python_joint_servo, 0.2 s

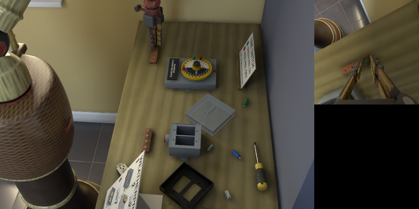R joints -56 54 27 60 0 38 77, 430 587 904, 0 0 -100, 38 93 0, 26. Torso joints 424. Base. Camera 699 -813 2055, -13 66 -74, 99 14 -5
arm.servo_j([-0.971, 0.945, 0.466, 1.049, 0.006, 0.671, 1.351])
arm.gripper.move(0.026)
torso.move(0.424)
base.move(0.000, 0.000, 0.000)

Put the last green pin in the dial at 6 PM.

arm.gripper.move(0.000)
